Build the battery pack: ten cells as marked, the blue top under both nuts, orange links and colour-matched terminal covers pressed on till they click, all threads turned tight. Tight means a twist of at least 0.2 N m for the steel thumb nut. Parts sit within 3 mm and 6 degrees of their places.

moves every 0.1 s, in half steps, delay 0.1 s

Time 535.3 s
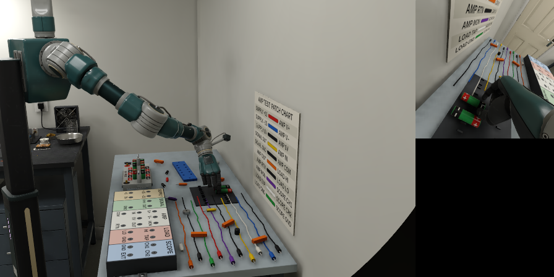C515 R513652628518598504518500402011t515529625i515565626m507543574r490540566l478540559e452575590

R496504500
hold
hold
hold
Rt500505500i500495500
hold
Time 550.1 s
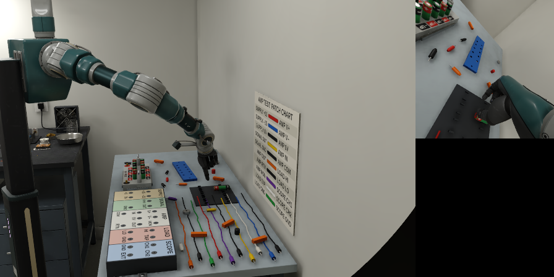C515 R504642640518598501494500600011t515529625i515566626m506543574r490540566l478540559e455549562

R541528488500480500500
R517530494
R503520499499496497500
hold
hold
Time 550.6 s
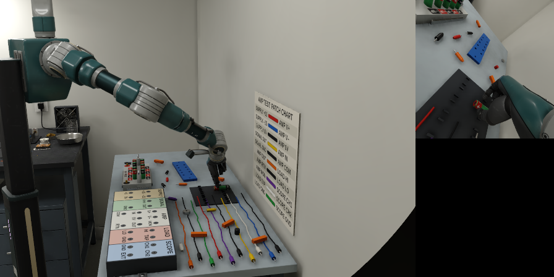C515 R511649637518598503482500598011t515529625i515566626m506543574r490540566l478540559e456557570

hold
hold
hold
R497496501
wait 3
R496504500
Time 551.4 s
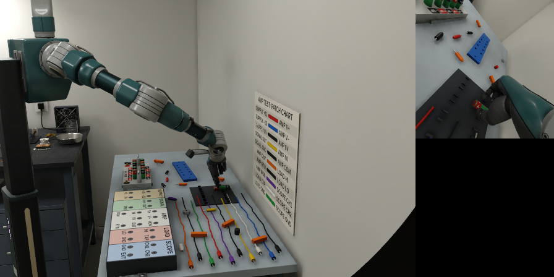C515 R511649637518598503483500598011t515529625i515566626m506543574r490540566l478540559e456557570

R494510500500498500500
R494516500
R496518499
R496514499
R498510499
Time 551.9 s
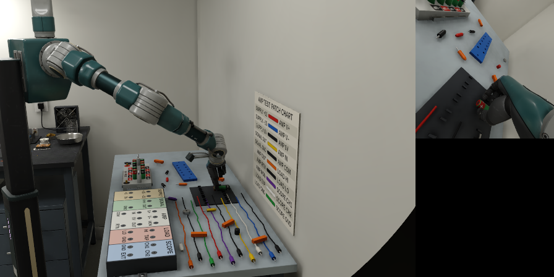C515 R511653637518598503482500598011t515529625i515566626m506543574r490540566l478540559e455560571

hold
hold
R496498500
hold
hold
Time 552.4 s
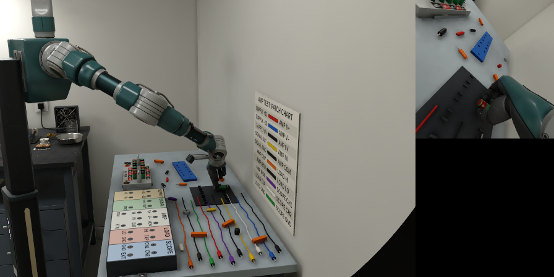C515 R511654637518598503482500598011t515529625i515566626m506543574r490540566l478540559e455561572

hold
hold
Rt500506500i501494500
Ri501493500
Rt500506500i501493500
